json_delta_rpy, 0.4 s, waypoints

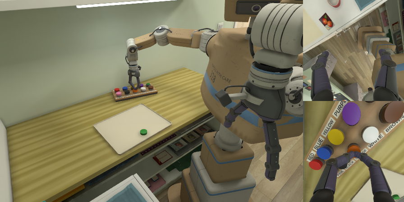R 397 -578 59, 1 -1 -100, -76 65 -1, 0, tips 0 -4 144, 0 6 145. L 223 344 369, 0 0 -100, 0 -100 0, 126, tips 0 75 146, 0 -74 147. Base. Camera 465 595 661, -13 -84 -52, -98 17 -3

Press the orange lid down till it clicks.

{"right": {"position": {"x": -1.2, "y": 0.5, "z": -4.0}, "rotation": {"roll": 0.3, "pitch": 0.4, "yaw": 0.1}, "thumb": {"thumb_x": 0.0, "thumb_y": 23.0, "thumb_z": -17.1}, "index": {"index_x": 0.0, "index_y": -36.1, "index_z": -28.9}}, "left": {"position": {"x": 1.8, "y": -1.0, "z": 0.1}, "rotation": {"roll": 0.1, "pitch": 0.1, "yaw": 0.0}}, "base": {"forward": 0.0, "left": 0.1, "turn_left": 0.0}}
